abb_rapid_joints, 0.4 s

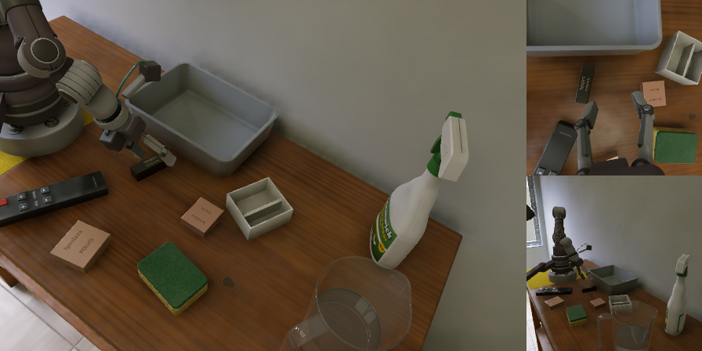R joints 55 36 -9 102 -37 34 -97, 223 -190 101, 38 17 -91, 80 -55 24, 49. Camera 250 -643 593, 23 61 -76, 97 -20 13
MoveAbsJ [55.1,36.0,-9.1,102.3,-37.3,34.1,-97.0], vmax, fine, tool0;
g_MoveTo 48.9;

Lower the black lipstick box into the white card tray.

MoveAbsJ [63.2,39.4,-23.9,116.5,-59.1,29.0,-85.6], vmax, fine, tool0;
